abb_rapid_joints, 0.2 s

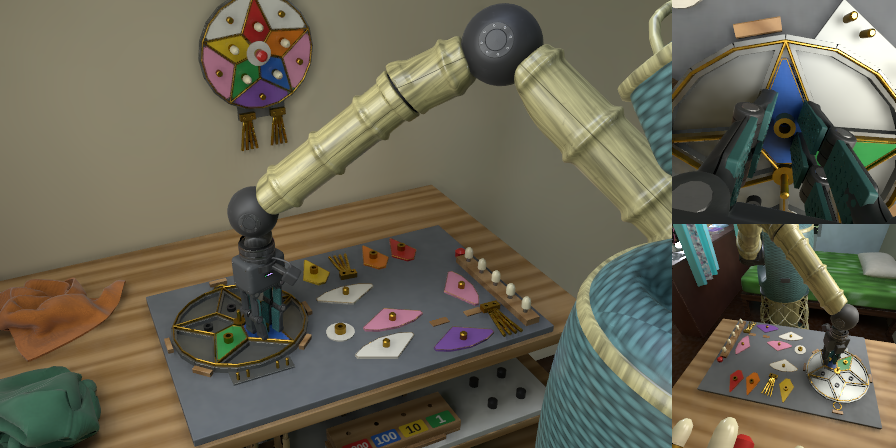R joints 130 -9 38 87 -29 -51 44, 726 183 830, -1 0 -100, -13 99 0, 26. Torso joints 487. Camera -221 667 1626, 72 -49 -49, -58 -81 -3
MoveAbsJ [130.4,-9.4,37.5,87.4,-28.6,-50.7,44.2], vmax, fine, tool0;
g_MoveTo 25.6;
Set_torso [487.3];

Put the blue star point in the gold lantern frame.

MoveAbsJ [131.6,-8.9,37.9,87.6,-28.1,-51.6,43.8], vmax, fine, tool0;
g_MoveTo 38.6;
